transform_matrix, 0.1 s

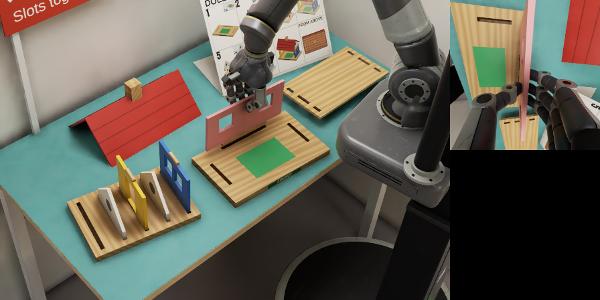R 471 76 155, 11 -3 -99, 96 -25 12, 3, tips 0 -15 175, 30 11 178, 0 11 178, -30 11 178. Camera -325 1272 1443, 41 -57 -72, -79 -61 3
matrix: 0.256 0.960 0.115 0.471 0.967 -0.254 -0.029 0.076 0.001 0.118 -0.993 0.155; gripper: 0.003; thumb: 0.000 -0.015 0.175; index: 0.030 0.011 0.178; middle: 0.000 0.011 0.178; ring: -0.030 0.011 0.178

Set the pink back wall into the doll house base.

matrix: 0.260 0.958 0.119 0.471 0.966 -0.258 -0.030 0.076 0.002 0.123 -0.992 0.153; gripper: 0.000; thumb: 0.000 0.009 0.163; index: 0.030 -0.003 0.172; middle: 0.000 -0.003 0.172; ring: -0.030 -0.003 0.172
